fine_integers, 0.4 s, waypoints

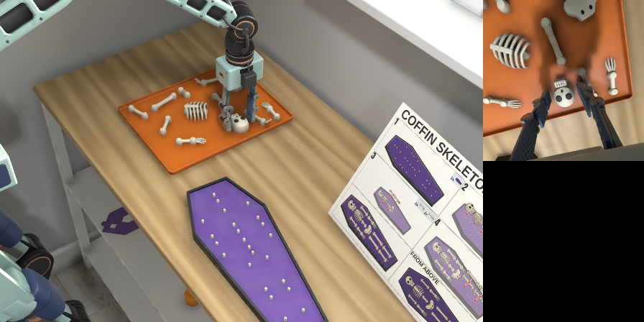R 652 -77 834, 0 0 -100, 100 -7 0, 55. Base. Camera -65 -1081 1930, 41 57 -71, 81 -58 1
65227,-7704,83401,-22907,-21448,1,5545,0,0,0

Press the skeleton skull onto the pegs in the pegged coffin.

65213,-7801,82318,-23076,-21418,107,5549,-6,6,1
